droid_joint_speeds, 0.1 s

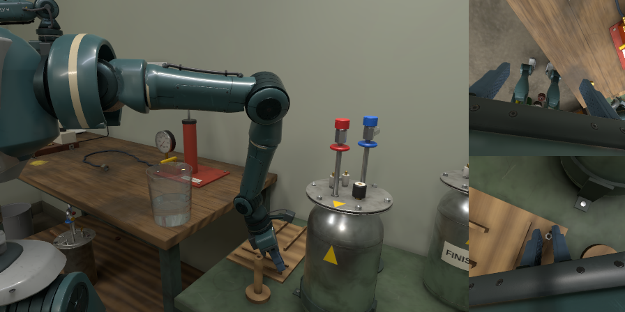R joints -8 89 -59 95 38 -41 -36, 157 -614 699, -7 -43 -90, -99 12 2, 17. L joints 118 12 -97 72 -63 98 -120, 484 27 1175, 0 0 -100, 0 -100 0, 110. Torso joints 415. Base. Camera -553 -408 1231, 95 -11 -29, -11 -99 0

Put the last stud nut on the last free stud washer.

[0.00, -0.05, 0.00, -0.06, -0.02, 0.01, -0.01, 0.85, 0.00, 0.00, 0.00, 0.01, 0.00, 0.00, 0.00, 0.00, 0.001, 0.000, 0.000, 0.00]
